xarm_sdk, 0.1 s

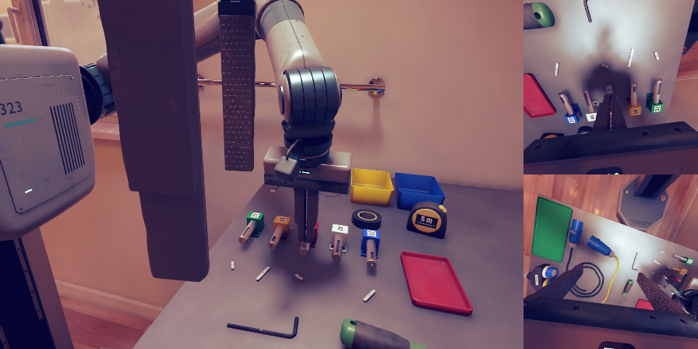R 511 -293 266, 0 0 -100, 0 100 0, 128. L 584 16 49, 5 25 -97, -98 18 0, 4. Camera 560 -470 345, -11 93 -36, 99 12 1
right.set_servo_cartesian([510.9, -292.8, 266.3, 179.9, -0.1, 180.0])
right.set_gripper_position(850)
left.set_servo_cartesian([584.1, 15.9, 49.3, -180.0, 14.9, -100.2])
left.set_gripper_position(25)

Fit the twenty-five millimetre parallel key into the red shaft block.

right.set_servo_cartesian([510.9, -292.5, 266.4, 179.9, -0.1, 180.0])
left.set_servo_cartesian([583.5, 12.6, 49.4, -180.0, 14.9, -100.2])
left.set_gripper_position(0)
